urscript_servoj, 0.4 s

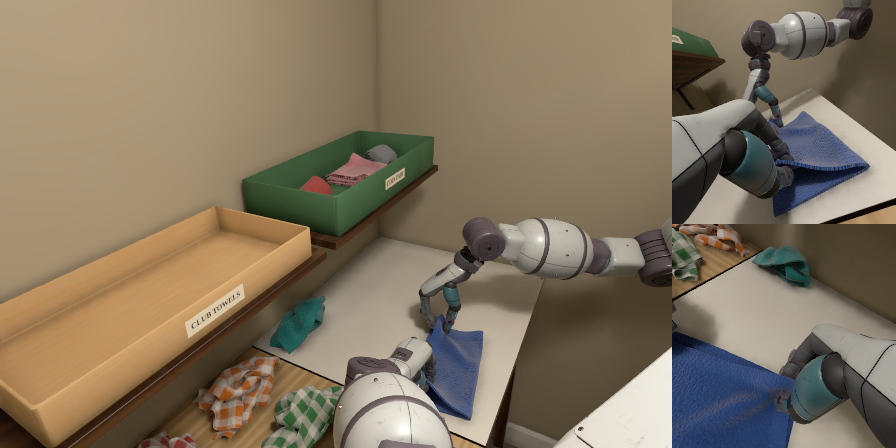R joints 24 28 -35 107 27 -78 33, 561 -84 815, -23 12 -97, 96 18 -20, 0, tips 22 49 152, 30 69 154, 6 70 153. L joints 50 55 -79 96 135 -35 -86, 509 121 819, -3 -44 -90, -18 89 -42, 0, tips 22 -50 152, 30 -70 155, 6 -67 153. Torso joints 569. Base. Camera 200 773 1518, 57 -71 -41, -79 -61 -5
servoj([0.4118, 0.4897, -0.6150, 1.8761, 0.4794, -1.3551, 0.5828]) # right
rq_move(254) # right
set_thumb([0.022, 0.049, 0.152]) # right
set_index([0.030, 0.069, 0.154]) # right
set_middle([0.006, 0.070, 0.153]) # right
servoj([0.8659, 0.9601, -1.3755, 1.6834, 2.3504, -0.6122, -1.5048]) # left
rq_move(255) # left
set_thumb([0.022, -0.050, 0.152]) # left
set_index([0.030, -0.070, 0.155]) # left
set_middle([0.006, -0.067, 0.153]) # left
set_torso([0.569])
set_base([0.000, 0.000, 0.0000])

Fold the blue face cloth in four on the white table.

servoj([0.4143, 0.4837, -0.6177, 1.8616, 0.4745, -1.3523, 0.5832]) # right
rq_move(255) # right
set_thumb([0.023, 0.056, 0.149]) # right
set_index([0.030, 0.064, 0.152]) # right
servoj([0.8584, 0.9522, -1.3662, 1.6646, 2.3624, -0.6272, -1.5155]) # left
set_thumb([0.022, -0.058, 0.149]) # left
set_index([0.029, -0.062, 0.152]) # left
set_middle([0.006, -0.068, 0.153]) # left
